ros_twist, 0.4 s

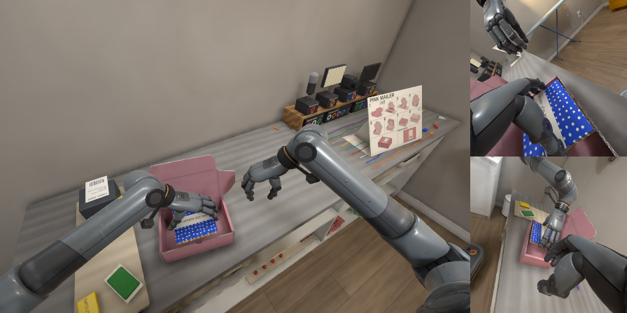R 472 -209 1002, -1 1 -100, 36 93 0, 39, tips 16 19 124, 26 75 125, 6 75 125, -15 75 121. L 508 0 899, 0 -1 -100, -2 100 -1, 96, tips 17 24 117, 30 -118 115, 6 -118 119, -19 -117 115. Base. Camera 131 -25 1476, 73 -22 -65, -29 -96 0

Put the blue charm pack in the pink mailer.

right_twist: {linear: {x: 0.000, y: 0.000, z: 0.000}, angular: {x: 0.00, y: 0.00, z: 0.00}}
right_gripper: {position: 0.039}
right_thumb: {thumb_x: 0.000, thumb_y: 0.000, thumb_z: 0.000}
right_index: {index_x: 0.000, index_y: 0.000, index_z: 0.000}
right_middle: {middle_x: 0.000, middle_y: 0.000, middle_z: 0.000}
right_ring: {ring_x: 0.000, ring_y: 0.000, ring_z: 0.000}
left_twist: {linear: {x: 0.026, y: -0.013, z: -0.099}, angular: {x: 0.00, y: 0.00, z: 0.00}}
left_gripper: {position: 0.096}
left_thumb: {thumb_x: 0.000, thumb_y: 0.000, thumb_z: 0.000}
left_index: {index_x: 0.000, index_y: 0.000, index_z: 0.000}
left_middle: {middle_x: 0.000, middle_y: 0.000, middle_z: 0.000}
left_ring: {ring_x: 0.000, ring_y: 0.003, ring_z: 0.000}
cmd_vel: {linear: {x: 0.000, y: 0.000}, angular: {z: 0.000}}
